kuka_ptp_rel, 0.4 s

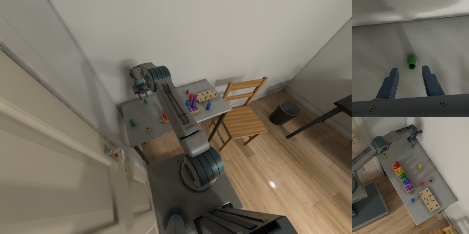R joints -9 66 9 57 -10 58 14, 720 151 67, 0 0 -100, 7 -100 0, 40. Torso joints 594. Base. Head -19 55. Camera -8 127 775, 54 -18 -82, -32 -95 0

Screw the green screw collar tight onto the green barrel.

PTP_REL {A1 0.06, A2 2.81, A3 -0.26, A4 -1.19, A5 -0.11, A6 -1.64, A7 -0.27}
